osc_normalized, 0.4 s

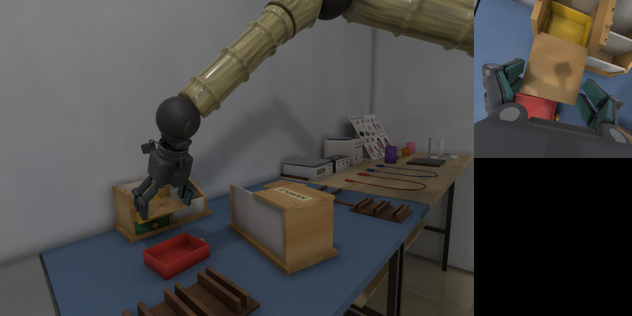R 923 46 103, 42 -22 -88, -46 -89 1, 100. Base. Camera 542 537 306, 35 -92 -16, -94 -34 -5

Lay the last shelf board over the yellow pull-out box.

[0.028, -0.016, 0.000, 0.000, 0.000, 0.000, -0.60, 0.000, 0.000, 0.000]
